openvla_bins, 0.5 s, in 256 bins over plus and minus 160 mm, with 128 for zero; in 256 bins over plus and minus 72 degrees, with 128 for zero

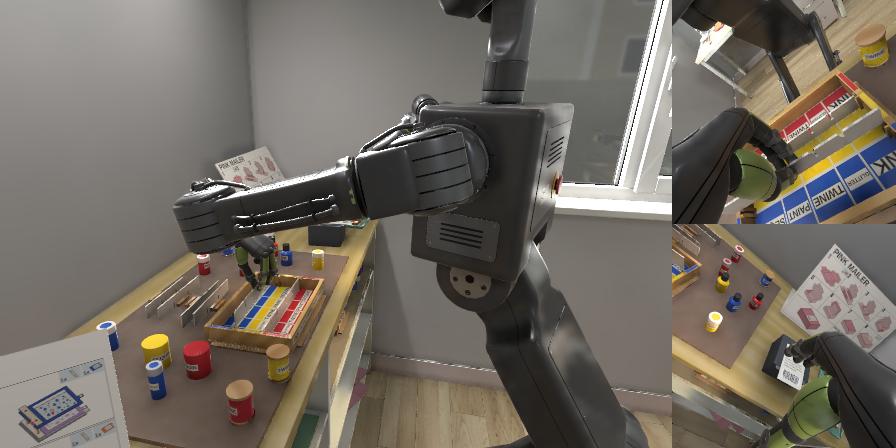R 141 -134 1146, 1 94 33, -97 -7 22, 96, tips 15 -12 123, 21 106 124, 4 106 125, -13 107 122, -28 104 102. L -175 133 882, 4 94 34, -97 -4 23, 0, tips 15 -40 124, 23 -53 125, 6 -53 124, -11 -42 56, -22 -42 51. Base. Camera 1301, 0 -94 -33

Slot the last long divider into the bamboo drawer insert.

128 128 128 128 128 128 255 128 128 128 128 128 128 128 128 128 128 128 128 128 128 128 127 137 130 129 128 128 0 128 128 128 128 128 128 128 128 128 128 128 128 128 128 128 128 128 128
